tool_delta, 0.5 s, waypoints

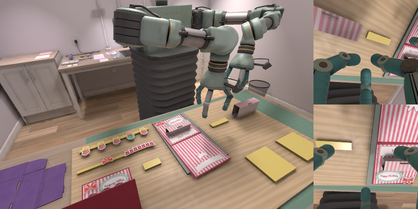R 183 338 503, -6 100 -2, -100 -6 1, 97, tips 0 -61 147, 48 28 147, -46 26 147. L 316 320 605, -23 93 -28, -18 -32 -93, 19, tips 0 18 145, 16 -9 145, -15 -8 145. Base. Camera 459, -3 53 85, 100 6 0

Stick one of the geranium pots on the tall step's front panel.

R516614517500498559463t500518497i481489488m516491489 L424522506465465584496t500498501i499501502m501501502 B500500500
